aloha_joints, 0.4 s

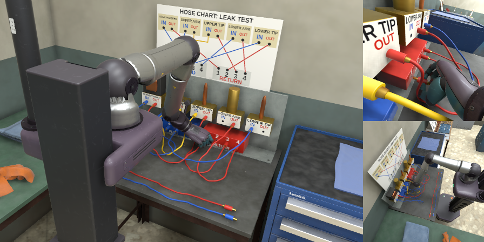R joints 5 89 20 73 73 -58 7, 630 -52 24, 44 -6 -89, -2 -100 6, 3, tips 18 34 106, 19 58 108, 7 45 62, -10 43 56, -22 42 51. Torso joints 907. Base. Camera -553 -469 802, 80 36 -47, 44 -90 5
[0.090, 1.550, 0.350, 1.280, 1.276, -1.019, 0.114, 0.03, 0.018, 0.034, 0.106, 0.019, 0.058, 0.108, 0.007, 0.045, 0.062, -0.010, 0.043, 0.056, -0.022, 0.042, 0.051, 0.907, 0.000, 0.000, 0.000]

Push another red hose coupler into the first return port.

[0.084, 1.562, 0.348, 1.249, 1.276, -1.020, 0.108, 0.00, 0.020, 0.051, 0.096, 0.022, 0.041, 0.097, 0.007, 0.045, 0.063, -0.011, 0.043, 0.056, -0.021, 0.041, 0.051, 0.907, 0.000, 0.000, 0.000]
